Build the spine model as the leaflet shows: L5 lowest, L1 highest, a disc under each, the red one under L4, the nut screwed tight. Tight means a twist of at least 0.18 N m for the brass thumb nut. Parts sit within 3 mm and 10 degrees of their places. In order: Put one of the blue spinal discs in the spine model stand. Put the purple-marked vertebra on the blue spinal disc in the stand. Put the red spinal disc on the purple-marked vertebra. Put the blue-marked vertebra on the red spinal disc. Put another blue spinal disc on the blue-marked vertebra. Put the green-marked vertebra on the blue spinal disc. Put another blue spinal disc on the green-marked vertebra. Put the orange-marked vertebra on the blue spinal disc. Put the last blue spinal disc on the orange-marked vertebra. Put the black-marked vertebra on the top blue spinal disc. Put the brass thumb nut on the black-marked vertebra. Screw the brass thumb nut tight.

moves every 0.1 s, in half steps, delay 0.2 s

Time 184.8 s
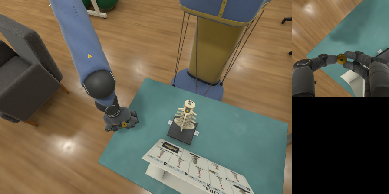C560 R455675313500600499594500534015t500481657i515520660m485517659e421541405

R565414516
R567414515
R569416514e517452495
R573416513
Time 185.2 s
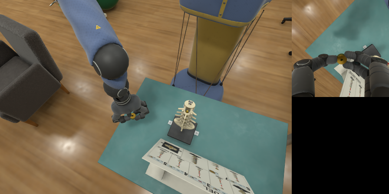C560 R469657316500600499594500533015t500481657i515520660m485517659e423530406

R576420511
R580424509
R584430508e534454479
R588436504e552430474
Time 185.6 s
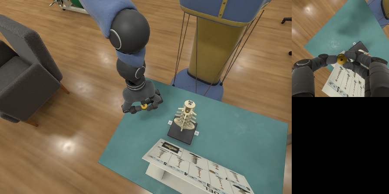C560 R484640319500600499594500534015t500481657i515520660m485517659e426519406

R596446501e558438467
R601458496e553466462
R603474491
R601488488500500500500
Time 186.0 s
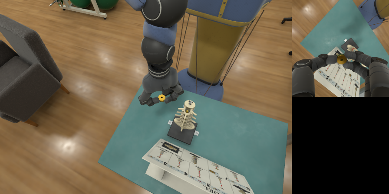C560 R503628320500600500594500534015t500481657i515520660m485517659e436506400

R597500487t500507497i500491495
R582510489
R554516494
R525520498e515514483
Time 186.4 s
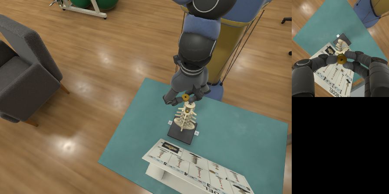C560 R523627318500600500594500534015t500481657i515519660m485517659e448505390

R509512501
hold
R503498501
hold
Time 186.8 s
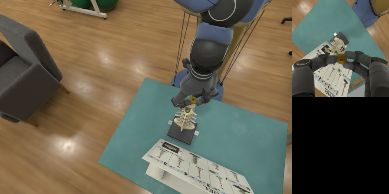C560 R528630317500600500594500534015t500481657i515519660m485517659e452507386

hold
hold
R502506506
R500514511
R498520512
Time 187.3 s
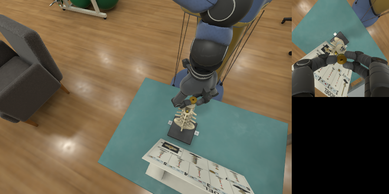C560 R528630317500600500594500534015t500481657i515519660m485517659e452507386

R498520510
R501516506
R503512503
R503508501
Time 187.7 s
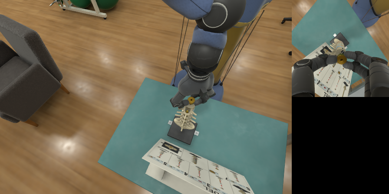C560 R527635319500600500594500534015t500481657i515519660m485517659e450510386

R503506501
hold
R503500501
hold
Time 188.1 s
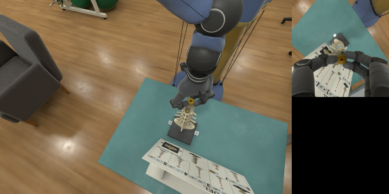C560 R527637319500600500594500534015t500481657i515519660m485517659e450511385

hold
R503500501
R503502501
R503504501
R503504501
hold
